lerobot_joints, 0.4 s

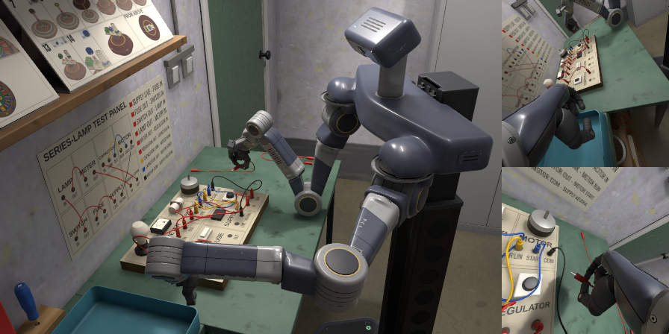R joints -2 23 17 123 -36 -111 14, 390 -365 109, -7 -6 -100, 57 -82 1, 0, tips 18 36 105, 19 56 107, 6 45 63, -10 43 56, -22 41 51. L joints 44 88 -80 52 119 -94 -83, 554 259 159, 0 0 -100, 8 100 0, 10, tips 18 -30 106, 18 -65 108, 6 -44 75, -10 -40 66, -21 -39 59. Torso joints 573. Base. Camera 475 968 874, -8 -86 -50, -99 12 -5
{"right_j1.pos": -1.6, "right_j2.pos": 23.1, "right_j3.pos": 17.1, "right_j4.pos": 122.8, "right_j5.pos": -35.5, "right_j6.pos": -111.1, "right_j7.pos": 14.5, "right_grip.pos": 0, "right_thumb_x.pos": 17.9, "right_thumb_y.pos": 35.9, "right_thumb_z.pos": 105.3, "right_index_x.pos": 18.6, "right_index_y.pos": 56.2, "right_index_z.pos": 107.1, "right_middle_x.pos": 6.5, "right_middle_y.pos": 44.6, "right_middle_z.pos": 62.9, "right_ring_x.pos": -10.0, "right_ring_y.pos": 42.6, "right_ring_z.pos": 56.0, "right_little_x.pos": -21.8, "right_little_y.pos": 41.3, "right_little_z.pos": 50.8, "left_j1.pos": 43.5, "left_j2.pos": 87.8, "left_j3.pos": -79.5, "left_j4.pos": 52.0, "left_j5.pos": 118.9, "left_j6.pos": -93.7, "left_j7.pos": -83.4, "left_grip.pos": 10, "left_thumb_x.pos": 17.8, "left_thumb_y.pos": -29.8, "left_thumb_z.pos": 106.1, "left_index_x.pos": 17.7, "left_index_y.pos": -64.9, "left_index_z.pos": 107.6, "left_middle_x.pos": 5.9, "left_middle_y.pos": -43.9, "left_middle_z.pos": 74.5, "left_ring_x.pos": -9.7, "left_ring_y.pos": -39.9, "left_ring_z.pos": 66.1, "left_little_x.pos": -21.3, "left_little_y.pos": -38.7, "left_little_z.pos": 59.2, "t1.pos": 573.0, "forward.pos": 0.0, "left.pos": 0.0, "turn_left.pos": 0.0}

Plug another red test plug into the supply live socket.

{"right_j1.pos": -25.6, "right_j2.pos": 25.4, "right_j3.pos": 31.5, "right_j4.pos": 130.1, "right_j5.pos": -51.0, "right_j6.pos": -115.5, "right_j7.pos": 5.1, "right_grip.pos": 0, "right_thumb_x.pos": 19.7, "right_thumb_y.pos": 48.7, "right_thumb_z.pos": 98.6, "right_index_x.pos": 21.7, "right_index_y.pos": 43.6, "right_index_z.pos": 100.1, "right_middle_x.pos": 6.5, "right_middle_y.pos": 44.6, "right_middle_z.pos": 62.9, "right_ring_x.pos": -10.1, "right_ring_y.pos": 42.8, "right_ring_z.pos": 55.9, "right_little_x.pos": -21.4, "right_little_y.pos": 41.3, "right_little_z.pos": 50.7, "left_j1.pos": 43.6, "left_j2.pos": 87.8, "left_j3.pos": -79.5, "left_j4.pos": 52.0, "left_j5.pos": 118.9, "left_j6.pos": -93.7, "left_j7.pos": -83.5, "left_grip.pos": 10, "left_thumb_x.pos": 17.8, "left_thumb_y.pos": -29.8, "left_thumb_z.pos": 106.2, "left_index_x.pos": 17.7, "left_index_y.pos": -64.8, "left_index_z.pos": 107.5, "left_middle_x.pos": 5.6, "left_middle_y.pos": -43.4, "left_middle_z.pos": 75.2, "left_ring_x.pos": -9.7, "left_ring_y.pos": -40.0, "left_ring_z.pos": 66.2, "left_little_x.pos": -20.9, "left_little_y.pos": -39.2, "left_little_z.pos": 58.8, "t1.pos": 573.0, "forward.pos": 0.0, "left.pos": 0.0, "turn_left.pos": 0.0}
